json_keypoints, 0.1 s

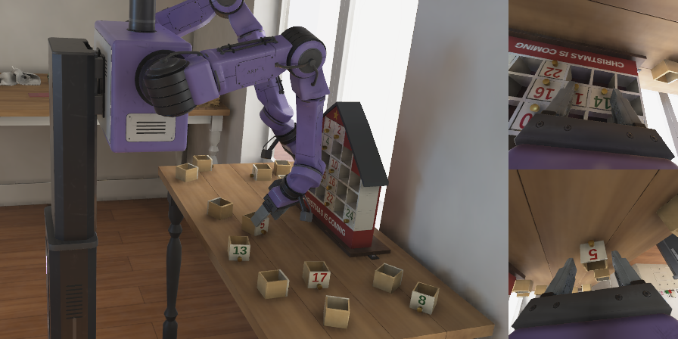R 396 -39 834, -26 51 -82, -90 -44 0, 66. L 556 56 928, 58 0 -82, 0 100 0, 66. Base. Camera -223 -1455 1505, 35 88 -33, 94 -34 9
{"right": {"points": [426.3, -100.8, 932.1, 434.2, -20.0, 833.8, 356.9, -58.3, 833.9]}, "left": {"points": [487.3, 56.3, 1026.5, 556.2, 99.4, 928.3, 556.6, 13.1, 928.6]}, "base": [0.0, 0.0, 0.000]}

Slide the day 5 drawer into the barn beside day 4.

{"right": {"points": [422.6, -93.9, 907.1, 430.7, -13.2, 808.7, 353.2, -51.0, 809.1]}, "left": {"points": [450.8, 79.0, 1023.3, 523.2, 116.2, 925.1, 516.2, 30.2, 925.3]}, "base": [0.2, 0.0, 0.000]}
